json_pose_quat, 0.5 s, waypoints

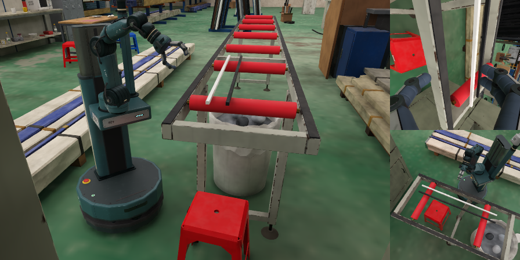R 461 198 1050, 54 54 -65, 46 46 76, 65, tips 0 -39 118, 10 40 119, -10 40 119. Camera 1475 -373 1320, -75 48 -45, 54 84 0
{"arm": {"position": [0.461, 0.198, 1.050], "rotation": [0.160, 0.346, 0.840, 0.386], "gripper": 0.065, "thumb": [0.000, -0.039, 0.118], "index": [0.010, 0.040, 0.119], "middle": [-0.010, 0.040, 0.119]}}

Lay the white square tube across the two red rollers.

{"arm": {"position": [0.456, 0.183, 1.053], "rotation": [0.159, 0.345, 0.838, 0.391], "gripper": 0.067, "thumb": [0.000, -0.041, 0.119], "index": [0.010, 0.041, 0.120], "middle": [-0.010, 0.041, 0.120]}}
